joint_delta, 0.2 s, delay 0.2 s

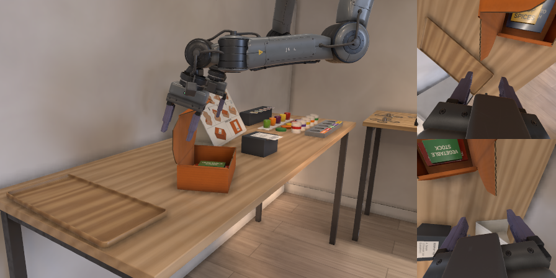R joints -11 27 -23 107 -28 -74 -11, 358 -226 190, 25 -10 -96, 90 -35 26, 86. L joints 6 1 -3 84 -23 -72 -86, 519 183 203, 28 -11 -95, -89 35 -30, 59. Torso joints 775. Base. Camera 621 1049 402, -20 -95 -24, -98 21 2

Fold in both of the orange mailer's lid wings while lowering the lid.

R583478499433495506479500 L592497445382540537512527
